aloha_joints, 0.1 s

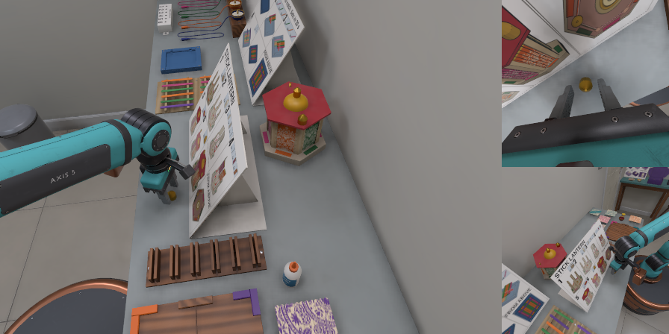R joints -81 -7 121 0 66 -111, 141 484 26, 0 0 -100, 19 -98 0, 45. Base. Camera 523 168 700, -25 56 -79, 92 39 -2
[-1.407, -0.124, 2.120, 0.001, 1.148, -1.929, 0.41, 0.000, 0.000, 0.000]

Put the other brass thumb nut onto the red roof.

[-1.406, -0.119, 2.135, 0.001, 1.126, -1.930, 0.41, 0.000, 0.000, 0.000]
